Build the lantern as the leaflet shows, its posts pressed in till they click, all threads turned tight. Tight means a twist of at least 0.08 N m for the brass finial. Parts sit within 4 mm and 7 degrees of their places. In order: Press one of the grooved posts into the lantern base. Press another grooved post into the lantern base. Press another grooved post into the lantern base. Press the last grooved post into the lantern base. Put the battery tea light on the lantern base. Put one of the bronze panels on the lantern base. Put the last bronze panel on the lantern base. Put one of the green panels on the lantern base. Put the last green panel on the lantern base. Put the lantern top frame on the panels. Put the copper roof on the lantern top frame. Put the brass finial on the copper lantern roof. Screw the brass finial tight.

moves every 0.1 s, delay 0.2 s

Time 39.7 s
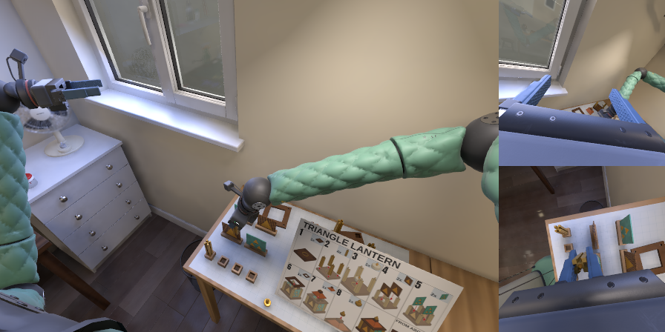C542 R491668369463591516540500592018e621559334 L401563401589507545546481413110e363651291

R543503530500496500500e519496490
R546503526501496500500
R549504520501495500500
R551503514500495500500
R552504507500495500500
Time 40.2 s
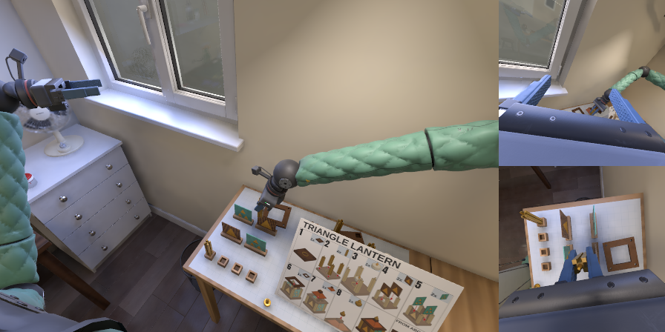C542 R514669384462591513532500595018e634556326 L401563401589507545546481413110e363651291

R553504501500495500500e528509479
R553504494500495500500e530506476
R552503489500495499500e529507475
R551504483500495499500e530508472
R550503479500495500500e530507470
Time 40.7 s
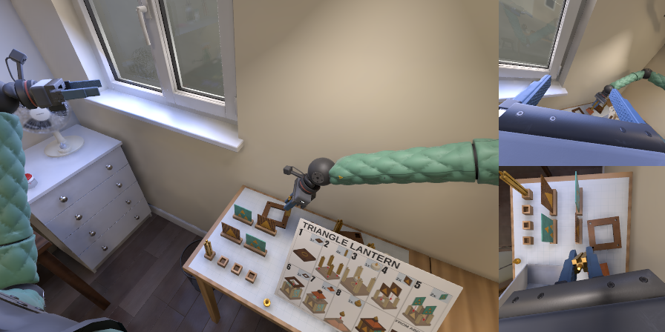C542 R539672385460591510524500597018e647558316 L400563401589507545546481413110e363652291

R550503475500496500500e530505468
R547504471500496500500e529506467
R545503469500496500500e526503468
R545505467500496500500
R543508468500496500500
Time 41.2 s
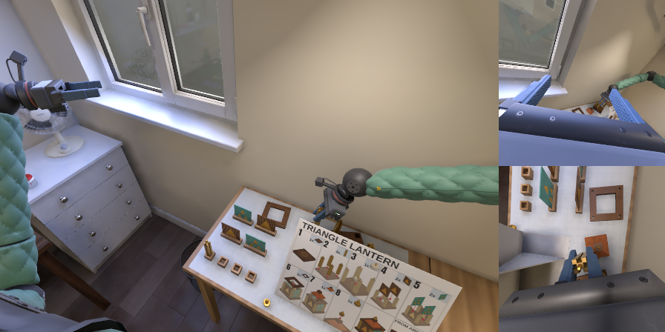C542 R566675372460591507516500599018e668559295 L400563401589507545546481413110e362651291

R539516469500496500500
R530525475500497500500e511516480
R521532482500498500500e503518492
R511528491e497517502
R505523496
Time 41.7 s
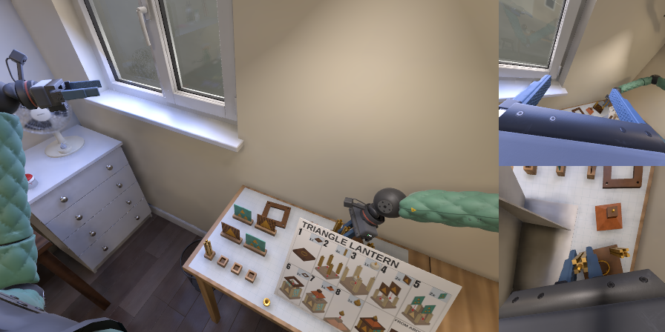C542 R582683360459591505510499599018e677562281 L400563402589507545546481413110e362651292

R501511499500500499500
hold
hold
hold
R500507498500500501500
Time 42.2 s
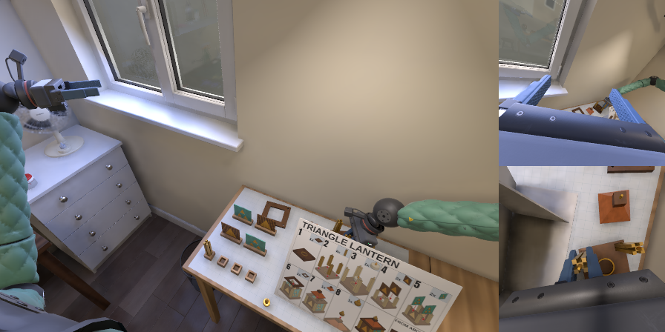C542 R585691358460592504510500600018e677566280 L400563402589507545546481413110e362651291

R500515498500499501500
R500517499
R500512500
R500510499
R500509498
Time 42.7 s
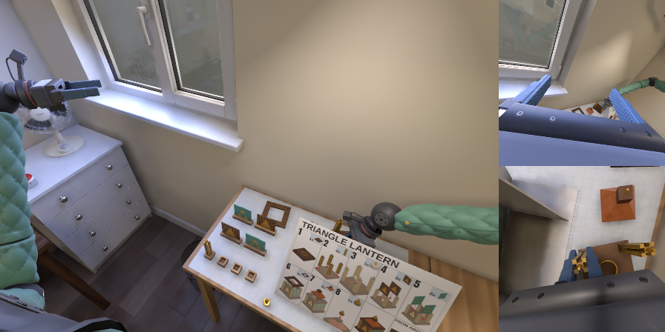C542 R584698358459591504509500600018e675571281 L400563402589507545546481413110e362651291

R500508498
R500508498
R500508499e494508507
R499510499e494509507
R499511498e494509507
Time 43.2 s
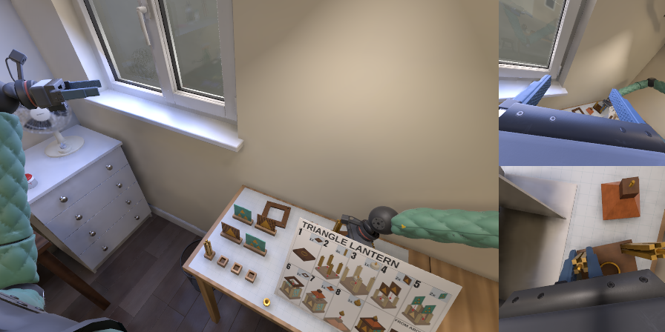C542 R584701358460591504509500600018e675573282 L400563402589507545546481413110e362651291

R499510498
R500504498
R500499498
R501495498
R501492498
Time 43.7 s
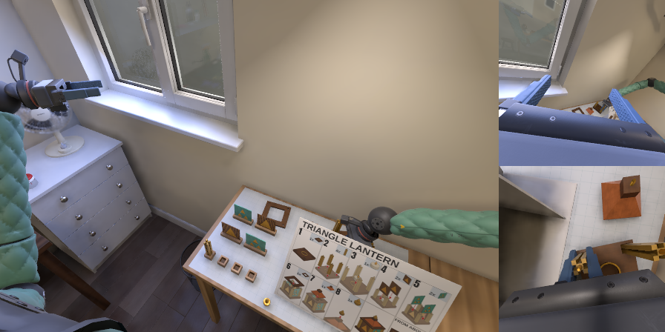C542 R585702358459591504509500600018e674573283 L400564402589507545546481413110e363651292

R501492498
hold
hold
hold
R501499500500500500500
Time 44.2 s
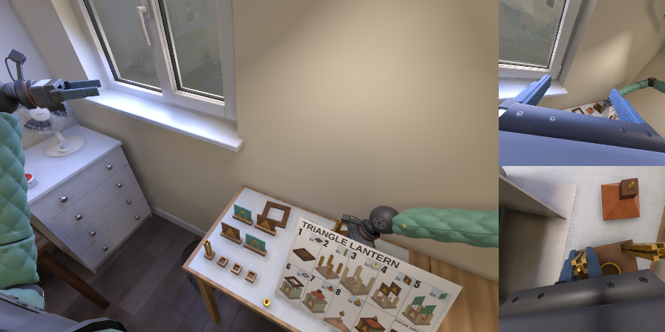C542 R584700358459591504509500600018e675572282 L400563401589507545546481413110e362651291

hold
R501502499
R500505498501500500520
hold
hold
